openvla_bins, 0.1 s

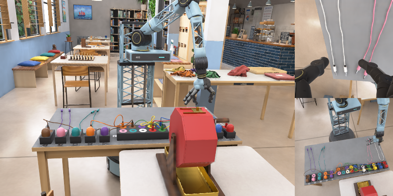R 395 21 1639, 14 91 39, -99 13 7, 74, tips 0 -50 175, 30 125 157, 0 47 178, -30 125 157. Base. Camera 614, 4 -95 -31

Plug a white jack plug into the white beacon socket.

134 128 134 134 125 129 124 128 128 128 128 128 128 128 128 128 128 128 128 128 128 128
